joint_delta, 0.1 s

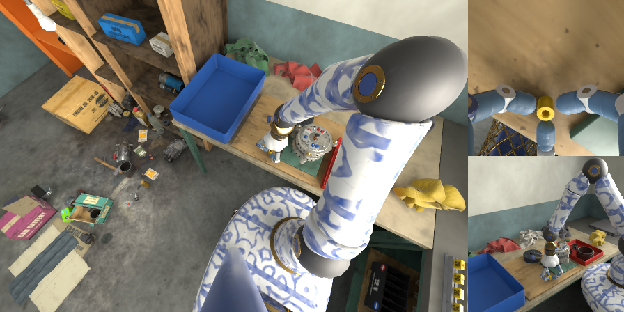R joints -24 28 12 129 -12 25 124, 351 197 21, -1 1 -100, 18 -98 -1, 22, tips 0 -19 133, 17 10 133, -17 9 133. Torso joints 511. Base. Camera -8 179 711, 35 19 -92, 48 -88 0

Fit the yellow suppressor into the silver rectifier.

R498503498501498495501494t500502499i496498498m504498498 B500500500
